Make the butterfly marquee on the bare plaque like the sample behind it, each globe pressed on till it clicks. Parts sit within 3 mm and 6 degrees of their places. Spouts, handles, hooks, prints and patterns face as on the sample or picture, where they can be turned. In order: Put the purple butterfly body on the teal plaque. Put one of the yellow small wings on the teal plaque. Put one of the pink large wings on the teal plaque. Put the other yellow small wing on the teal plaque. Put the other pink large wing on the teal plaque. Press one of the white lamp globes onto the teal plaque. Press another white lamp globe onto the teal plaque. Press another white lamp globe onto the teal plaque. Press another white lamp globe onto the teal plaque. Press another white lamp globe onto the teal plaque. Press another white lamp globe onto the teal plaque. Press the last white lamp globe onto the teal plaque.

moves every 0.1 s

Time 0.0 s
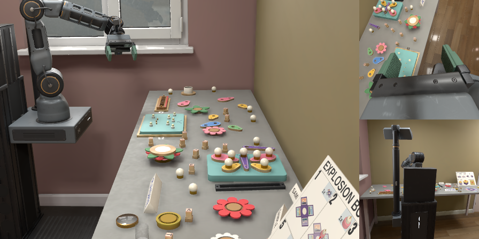C517 R442570696526555421406495465094e349521713

hold
R500498500
R500492500e500492500
R500485500e500483500
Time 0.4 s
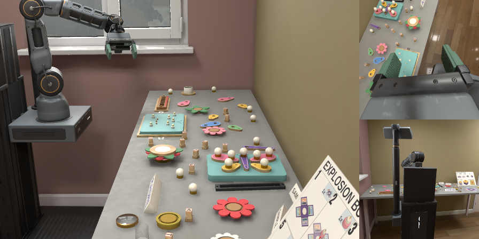C517 R442568696526555421406495465094e349520713

R500479500e500479500
R500474500e499480500
R500476500e499480500
R500479500e500480500
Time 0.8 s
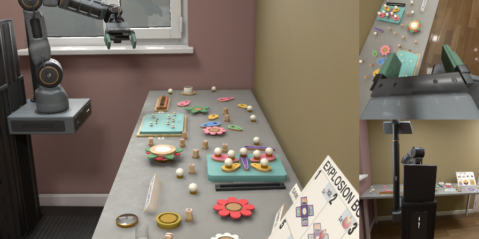C517 R442558696526555421406495465094e348511713

R500481500e500480500
R500481500e500480500
R500480500e500480500
R500480500e500480500
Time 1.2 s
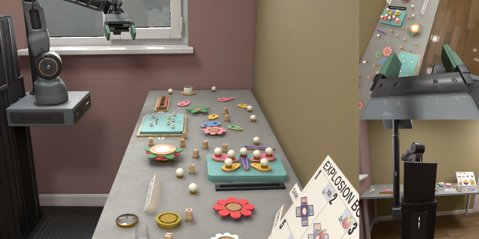C517 R442548696526555421406495465094e348502713

R500483500e501480500
R500489500e502481501
hold
R500499500
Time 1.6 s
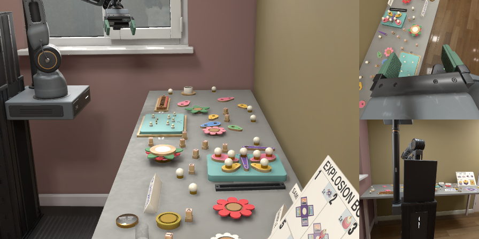C517 R442544696526555421406495465094e349494713

hold
hold
hold
R496504489499500500460
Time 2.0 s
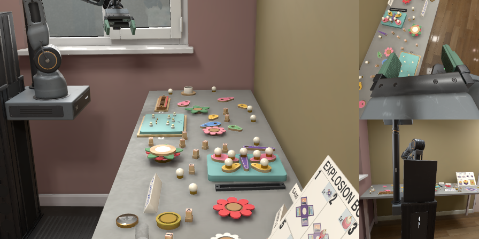C517 R442544696527555421406495465094e349495713

R490509477498501500460
R484513467497502500460
R481516460497502500500
R479517457497503501465
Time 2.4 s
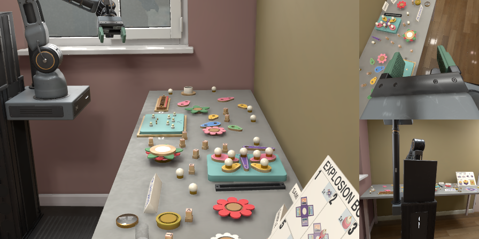C517 R434550680524551418405493468071e343496714

R478518456497503501500
R478518456498504502500
R478518457499504502500
R479518457499504502500
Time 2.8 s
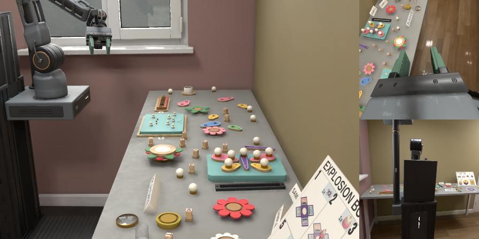C517 R425558660518550415404490473049e340496719

R478518456500504503500
R478519456501504503500
R478519457502504503500
R479518457503503503500
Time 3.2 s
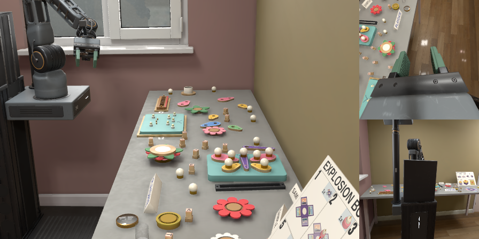C517 R416566643512552416403487478049e347495722

R479518457504503503500
R478519457505502502500
R478520458506501501500
R478520458506501500500
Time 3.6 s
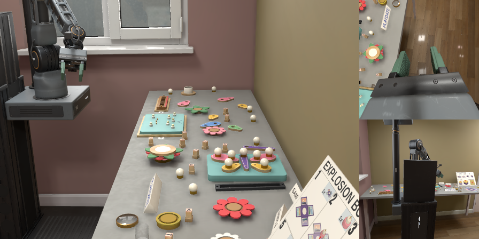C517 R405576621508560420403486480049e358494716

R477520458506500500500
R476520459507499500500
R476520460507498499500
R476520460507498498500
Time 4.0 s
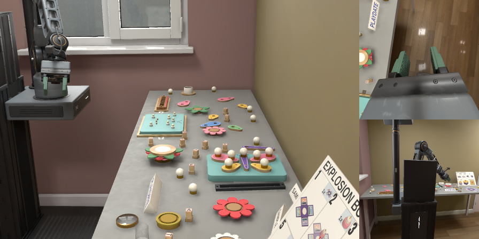C517 R394585603510568428403489476049e364496702

R475520460507497498500
R475521460506496498500
R474521460506496498500
R473520461506496498500
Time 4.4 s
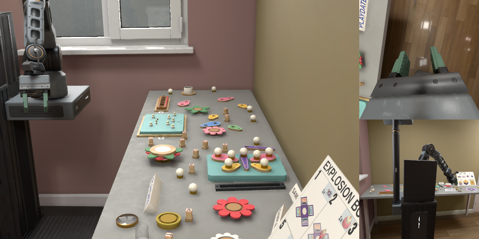C517 R382595586516575436405495470049e364501685

R473520462505495498500
R473521462505494498500
R473521462504494498500
R472521462503494498500
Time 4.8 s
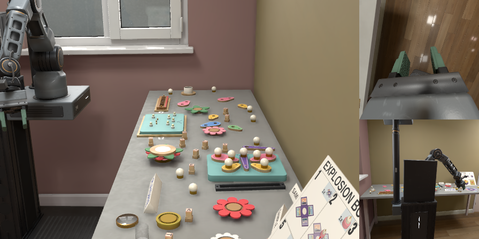C517 R370605570524579443408501461049e358511667

R472520462503494498500
R472520462502494499500
R472521462501494500500
R472520463499494501500
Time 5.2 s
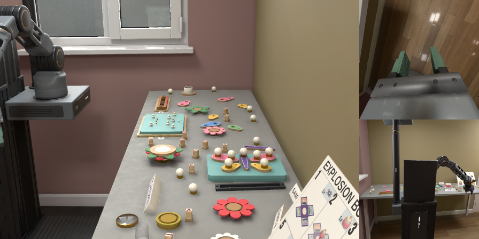C517 R357614553530580449412503453049e351526653

R474519465498494502500
R480514472498495502500
R487509481498497501500
R494504491
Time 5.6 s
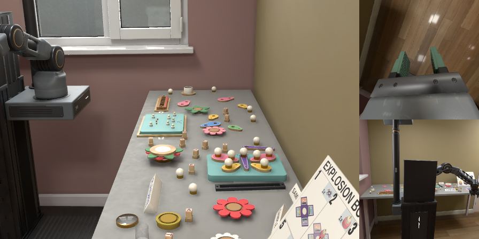C517 R349620543532580449415500447049e345542645

R499501497
hold
hold
hold
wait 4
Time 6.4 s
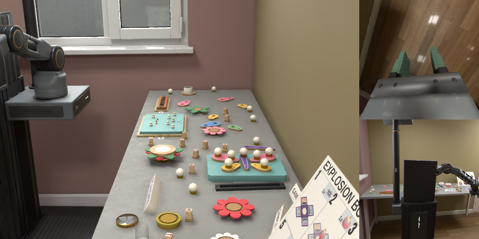C517 R349620543532580449415500447049e345543644

B502500502
B509500510
B518500521
R503500499 B528501533
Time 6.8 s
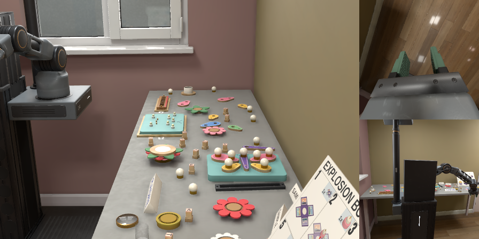C517 R357620543533580449416500445049e351543644

R503500500 B537502544
B545502552
R502499500 B551503557
R501499500 B557503563
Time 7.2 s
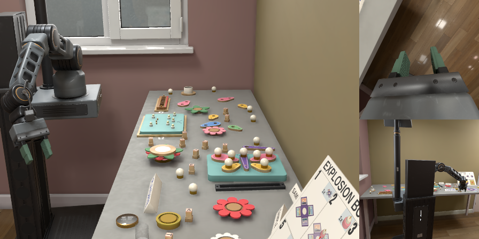C517 R404620548541580455426500433049e382543647

B562504568
B565504572
B566505575
B566505574
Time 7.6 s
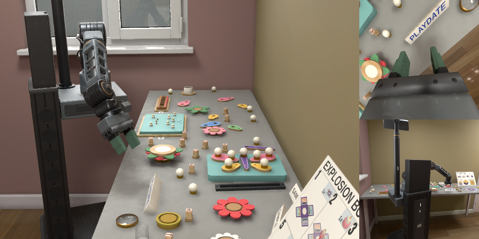C517 R469620567550580466443500418049e425543659

B566505572
B563504569
B559504565
B554503560
